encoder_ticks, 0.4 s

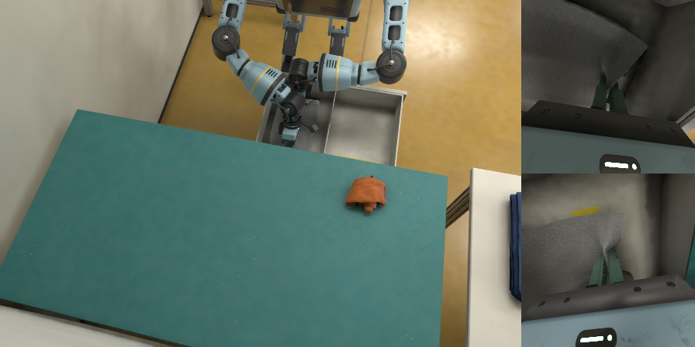R joints 101 9 -99 72 58 -65 -14, 599 -7 714, 33 4 -94, 94 -6 33, 7. L joints 96 11 -97 99 70 -86 -1, 381 -3 714, -8 6 -99, -100 2 8, 7. Torso joints 377. Base. Camera 1339 85 2106, -41 -12 -91, -19 98 -4
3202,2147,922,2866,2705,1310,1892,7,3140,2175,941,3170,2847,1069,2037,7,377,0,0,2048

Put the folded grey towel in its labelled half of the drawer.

3202,2146,922,2861,2706,1312,1888,40,3138,2176,940,3170,2849,1070,2035,40,377,0,0,2048
